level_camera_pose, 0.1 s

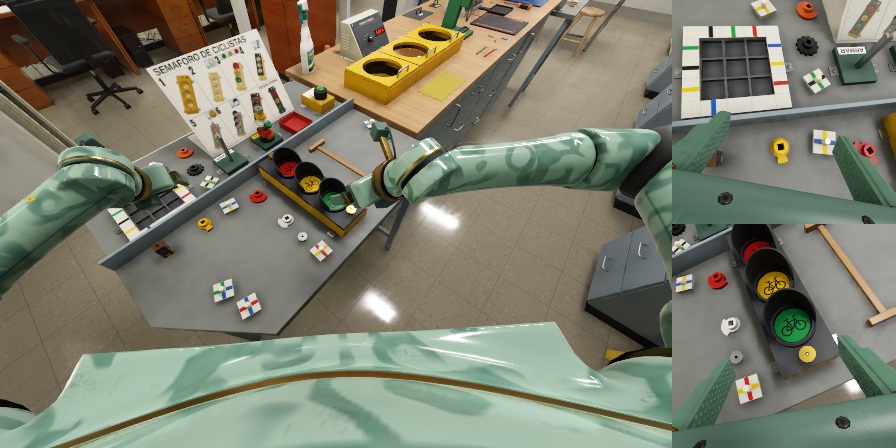R 42 387 336, -38 76 52, 81 1 58, 99. L -412 402 346, -32 77 56, 87 0 49, 99. Base. Camera 591, 0 85 53, 100 0 0
R511597334462576552581501558099 L397601337468577556587500549099 B500500500

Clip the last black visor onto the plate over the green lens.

done
